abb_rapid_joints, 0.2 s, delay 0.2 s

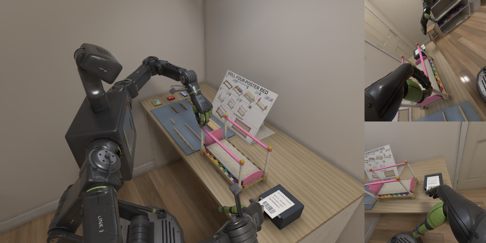R joints 53 78 -55 99 -57 55 -165, 447 -287 180, -25 71 -66, 97 18 -18, 96, tips 15 -12 123, 21 106 124, 4 106 125, -13 107 122, -28 104 102. L joints 102 65 -96 122 102 -52 -8, 405 154 211, 3 -4 -100, -45 89 -5, 6, tips 16 -33 125, 24 -53 125, 7 -56 126, -10 -42 60, -22 -41 55. Torso joints 350. Base. Camera 271 -718 839, 4 82 -57, 99 -10 -7
T_ROB_R: MoveAbsJ [53.2,78.3,-55.0,98.7,-57.4,55.1,-164.8], vmax, fine, tool0;
T_ROB_R: g_MoveTo 96.0;
T_ROB_R: Set_thumb [15.0,-12.0,123.1];
T_ROB_R: Set_index [21.1,105.6,124.2];
T_ROB_R: Set_middle [4.0,106.3,125.3];
T_ROB_R: Set_ring [-12.5,106.7,121.6];
T_ROB_R: Set_little [-28.1,104.4,102.2];
T_ROB_L: MoveAbsJ [102.3,64.7,-95.8,121.8,102.0,-52.2,-8.0], vmax, fine, tool0;
T_ROB_L: g_MoveTo 6.2;
T_ROB_L: Set_thumb [16.1,-33.5,124.7];
T_ROB_L: Set_index [24.0,-53.3,124.7];
T_ROB_L: Set_middle [6.7,-56.0,126.0];
T_ROB_L: Set_ring [-9.7,-41.5,60.1];
T_ROB_L: Set_little [-21.8,-40.5,54.6];
Set_torso [350.4];
Set_base [0.0,0.0,0.0];

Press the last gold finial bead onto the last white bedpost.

T_ROB_L: MoveAbsJ [102.9,64.3,-94.9,121.4,103.2,-53.5,-7.9], vmax, fine, tool0;
T_ROB_L: g_MoveTo 0.0;
T_ROB_L: Set_thumb [16.0,-41.7,121.7];
T_ROB_L: Set_index [23.4,-51.5,124.1];
T_ROB_L: Set_middle [6.2,-50.1,123.5];
T_ROB_L: Set_ring [-9.8,-41.8,59.9];
T_ROB_L: Set_little [-21.1,-40.2,53.9];
Set_base [0.1,-0.1,0.0];
